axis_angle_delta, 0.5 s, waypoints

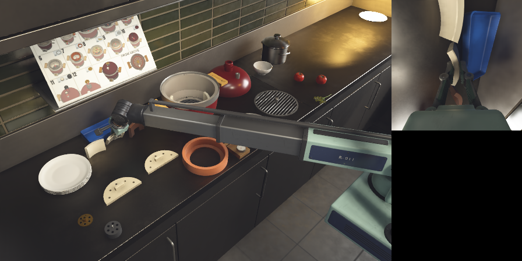R 1018 486 53, 52 0 -85, 85 0 52, 13. Base. Camera -45 955 1028, 56 -50 -65, -67 -75 0

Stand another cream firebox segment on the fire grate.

position: -0.7 0.0 1.2; rotation: -0.03 1.00 -0.06 0.7; gripper: 0.0
